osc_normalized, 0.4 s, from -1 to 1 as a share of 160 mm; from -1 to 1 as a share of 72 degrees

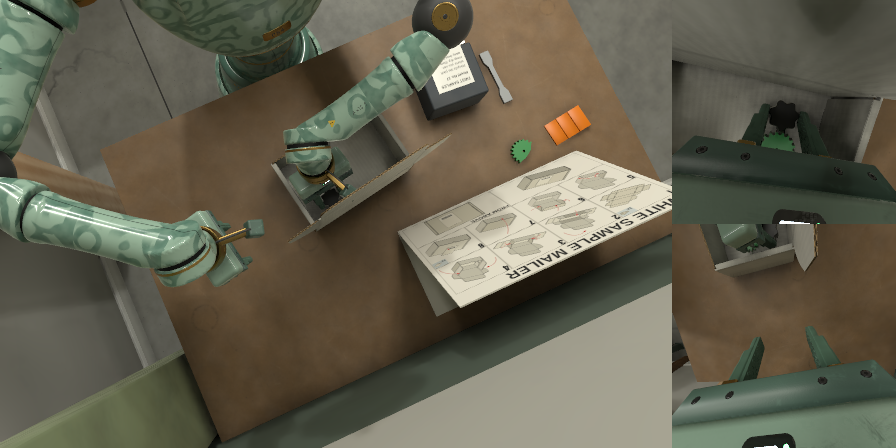R 470 -260 181, -1 18 -98, 100 7 0, 59. L 458 -63 19, 34 2 -94, 6 -100 0, 40. Base. Camera 593 -135 1051, -8 5 -100, 50 87 1

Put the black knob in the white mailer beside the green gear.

[0.000, 0.000, 0.000, 0.000, 0.000, 0.000, -0.07, 0.003, -0.002, -0.003, 0.006, -0.004, 0.000, 0.01, 0.000, 0.000, 0.000]
